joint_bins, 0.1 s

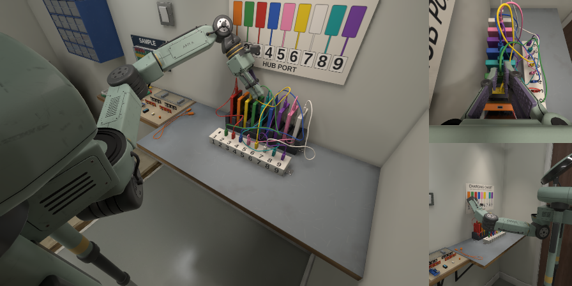R joints -51 99 74 80 -130 -84 -124, 791 -45 189, 1 -65 -76, -100 -1 -1, 11. Torso joints 585. Base. Camera 168 -330 534, 58 47 -66, 60 -80 -4

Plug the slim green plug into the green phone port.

128 128 127 128 128 128 128 46 128 128 128 128
